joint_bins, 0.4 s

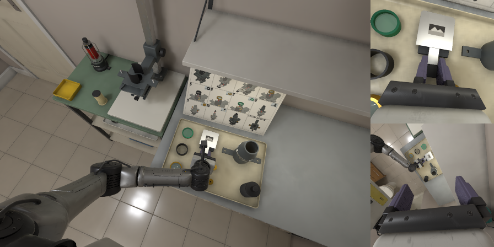R joints 125 6 -92 57 -59 100 -21, 554 18 711, 6 15 -99, 97 -23 2, 94. L joints 19 14 -69 92 -22 -75 -100, 429 20 29, 71 7 -70, 10 -99 0, 22. Torso joints 631. Base. Head 24 66. Camera 214 24 817, 37 17 -91, 41 -91 0

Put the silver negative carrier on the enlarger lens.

128 128 128 128 128 128 128 255 129 129 129 134 130 123 125 0 128 128 128 128 128 128
